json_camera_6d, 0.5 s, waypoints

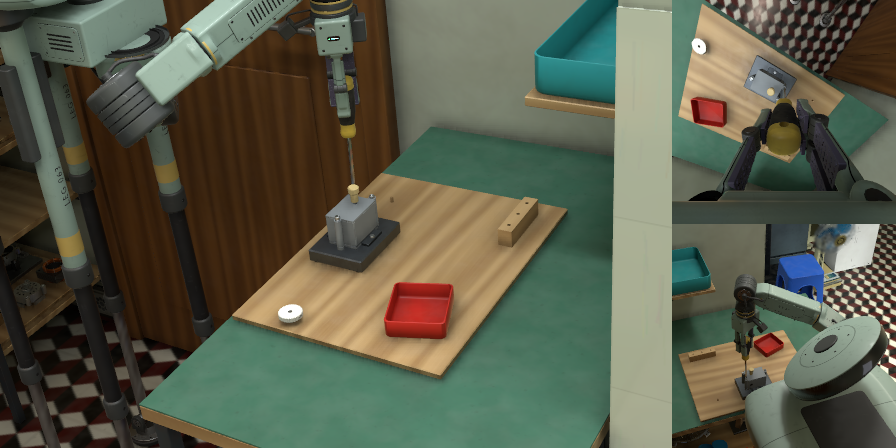R 12 -194 1751, 12 85 52, 3 -53 85, 31. Base. Camera 1008, -11 -85 -52
{"arm": {"position": [0.012, -0.194, 1.751], "rotation": [-0.993, 0.082, 0.089, 0.032, -0.525, 0.850], "gripper": 0.031}, "base": [0.000, 0.000, 0.000]}

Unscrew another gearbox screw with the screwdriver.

{"arm": {"position": [0.012, -0.199, 1.748], "rotation": [-0.993, 0.079, 0.092, 0.036, -0.528, 0.849], "gripper": 0.000}, "base": [0.000, 0.000, 0.000]}
